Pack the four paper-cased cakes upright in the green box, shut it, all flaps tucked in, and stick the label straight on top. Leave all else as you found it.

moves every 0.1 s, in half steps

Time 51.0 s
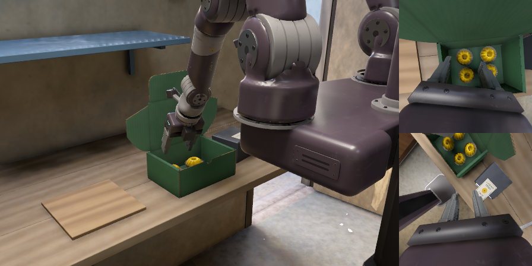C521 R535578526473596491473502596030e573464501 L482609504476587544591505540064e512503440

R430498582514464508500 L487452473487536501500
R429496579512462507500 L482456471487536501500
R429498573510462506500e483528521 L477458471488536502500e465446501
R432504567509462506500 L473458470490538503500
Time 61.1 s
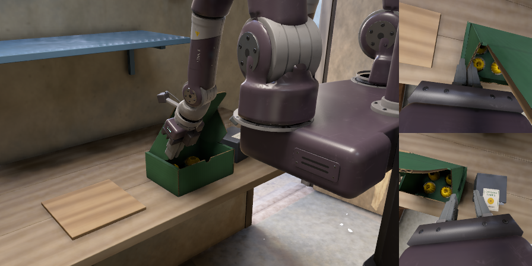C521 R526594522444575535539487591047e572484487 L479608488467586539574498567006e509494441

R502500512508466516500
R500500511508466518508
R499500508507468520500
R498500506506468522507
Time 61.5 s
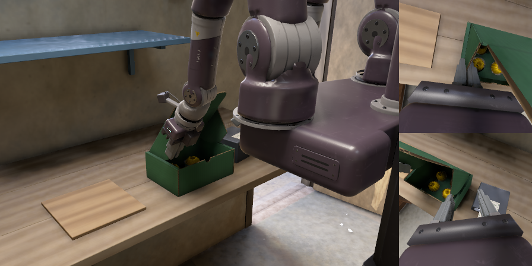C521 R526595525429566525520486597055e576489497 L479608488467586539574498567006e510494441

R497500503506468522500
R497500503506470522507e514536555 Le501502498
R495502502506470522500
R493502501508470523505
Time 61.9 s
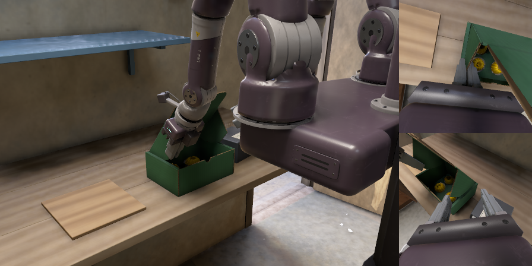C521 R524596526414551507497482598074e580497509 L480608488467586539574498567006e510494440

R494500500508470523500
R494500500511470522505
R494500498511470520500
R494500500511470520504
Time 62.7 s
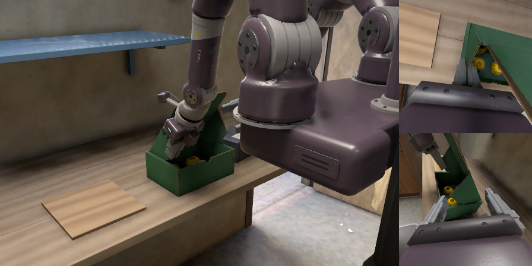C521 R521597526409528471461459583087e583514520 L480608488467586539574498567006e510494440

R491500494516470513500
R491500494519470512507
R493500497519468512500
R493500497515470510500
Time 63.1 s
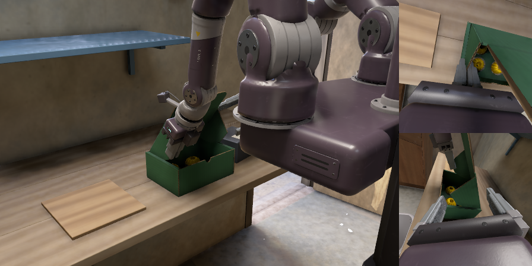C521 R519597526415525454448445566094e580520522 L480608488467586539574498567006e510494440

R495500496509482506500
hold
R501496498502500501500
hold
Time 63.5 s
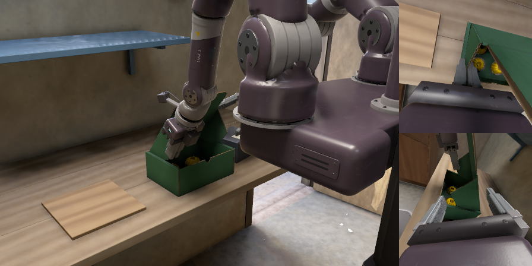C521 R519597525417525450446442561094e579522523 L480608488467586539574498567006e510494440

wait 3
R499498497
hold
hold
R499500497
hold
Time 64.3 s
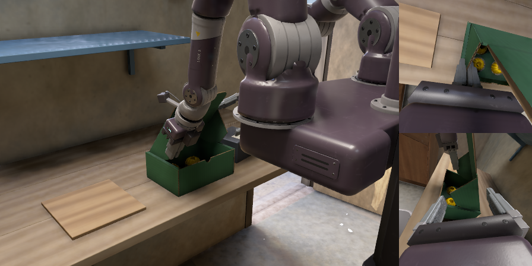C521 R519597525417525450446442561094e579522523 L480608488467586539574498567006e510494440

hold
R485504490502500501500
R467512480503500503500
R462516476505500504500
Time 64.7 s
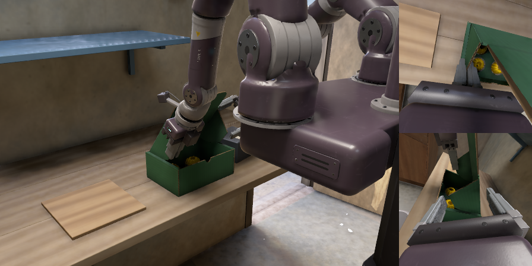C521 R515599523417525450446441561094e577523522 L480608488467586539574498568006e510494440

R464516477505502504500
R473510481
R482504486
hold
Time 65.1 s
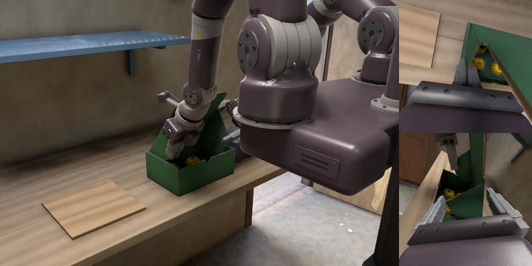C521 R509601520416524451448439560094e572526520 L480608488467586539574498567006e510494441

hold
hold
R499498497500500500479
hold
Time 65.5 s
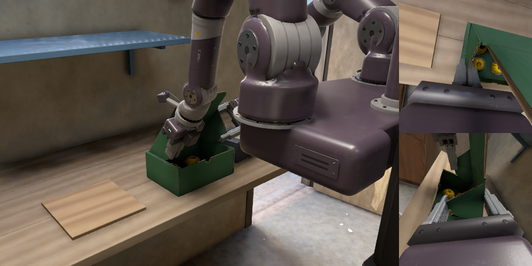C521 R508601520416524451448439560076e572526520 L480608488467586539574498568006e510494440

hold
R501498498
R501498498500500500495 L501500498500500500516
hold
hold
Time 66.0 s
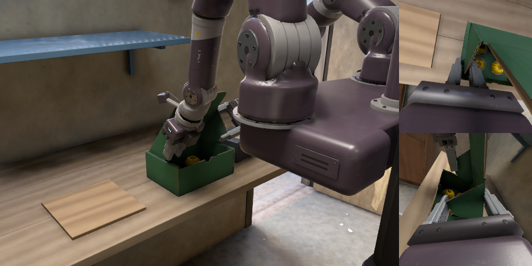C521 R508601520416524451448440560076e572526520 L480608488467586539574498568022e510494441

R501498498502500501500
L507478488
L518444471498502499500
L507432457492508499500
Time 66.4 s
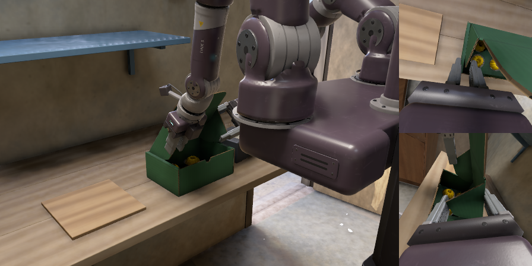C521 R508601520416524451448439560076e572526520 L482600484468586539575498566022e512489437

L475444455483516495500
L456456465477522493500
L457458478479528494500
L470454490483532493507
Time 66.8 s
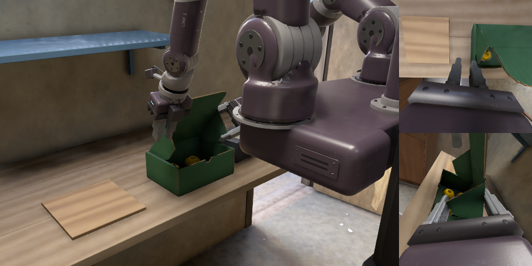C521 R508601520416524451447440560076e572526520 L473590478477592531586504551022e506477433

L483450500489534495500
R502498496 L490448504492534499505
L493448506492534499500
L495452507492536499503
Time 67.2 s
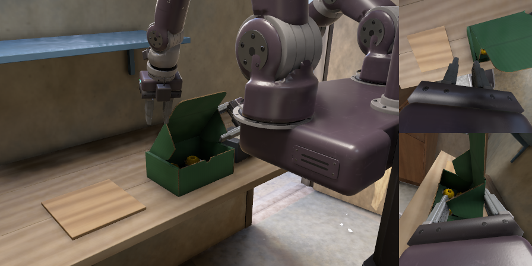C521 R509601520416524451448439560076e572526520 L471579480486595529596506527036e504468431

L496454509494536500500
L499458513496534500500
L504460517496536500500
L511466522496536500507
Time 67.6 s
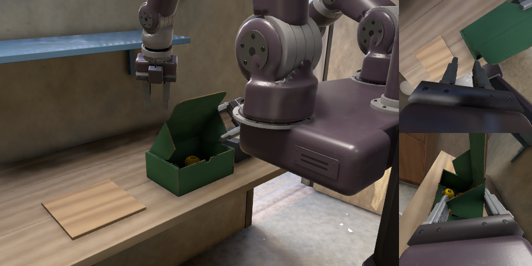C521 R508601520416524451448439560076e572526520 L471571482493596528600507503036e504465429

L517474528496536500500
L522482531496536500500
L529486535496534500500
L532488539496534498507
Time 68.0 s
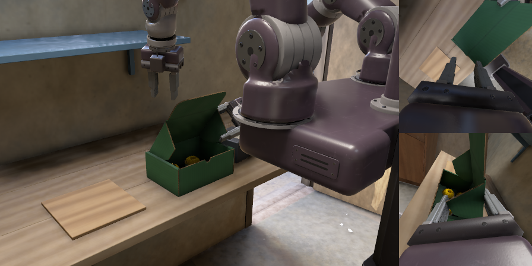C521 R508601520416524451448439560076e572526520 L477567491500597524596507473050e506465432

L535492542496536498500
L536494543497536501500
L538494544499536502500
L538494544500536500500
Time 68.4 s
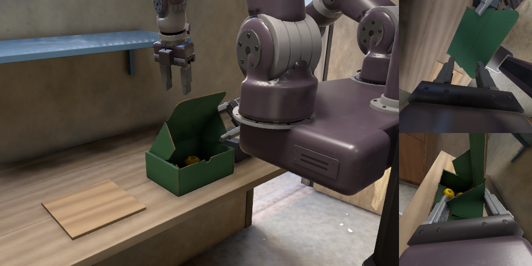C521 R508601520416524451448439560076e572526520 L485565501505598521585507447050e507467438

L538494544498536499500
L538492544499536502510
L538494544499536502500
L529494534500528500500
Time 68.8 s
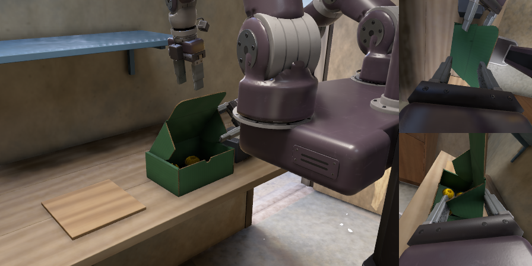C521 R508601520416524451448439560076e572526520 L493565510509598517568507427060e509470445

L514496514
L504498502
hold
hold
hold
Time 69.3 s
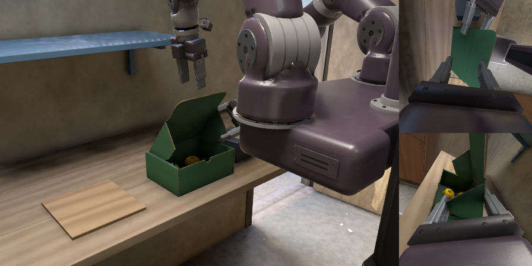C521 R508601520416524451448439560076e572526520 L494564512510598517566507425060e510471446

hold
hold
hold
L500498496
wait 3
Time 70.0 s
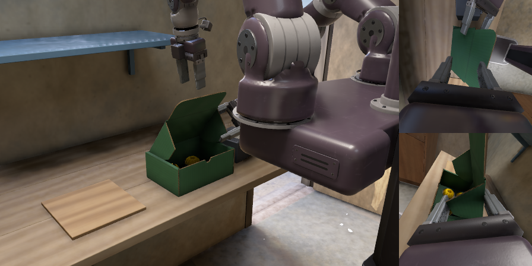C521 R508601520416524451448439560076e572526520 L494564511510598518566507425060e510471446

L507522494
L513544490
L518548483
L519546480
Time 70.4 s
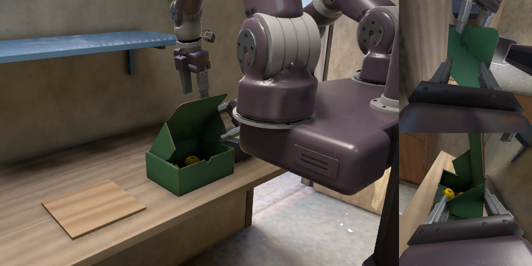C521 R508602520416524451448439560076e572526520 L497573509510598517566507425060e510473448

L519546480497500497500
L517552479
L510556487
L503556493503500503500
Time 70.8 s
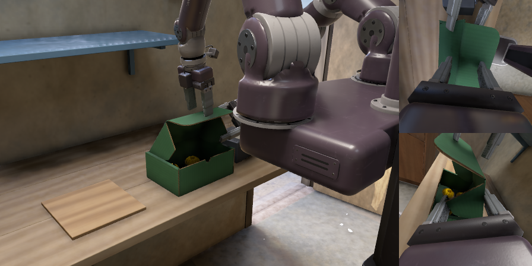C521 R508602520416524452448439559076e572526520 L499583506512598516566504425060e510478450

L495554502511500511500
L490552509515500515500
L487550510513500512500
L487544510508500507500
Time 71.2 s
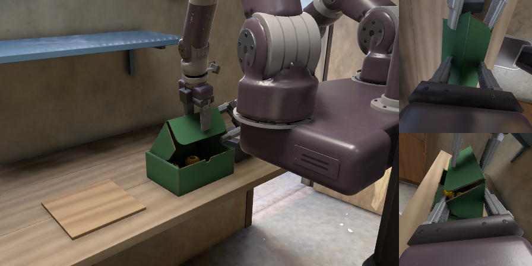C521 R509602520416524452448439559077e572526520 L497594509503597525565517426061e510483453

R499496497500500500504 L492532503
L498518499500500500497
L500512496499500497508
L502510494
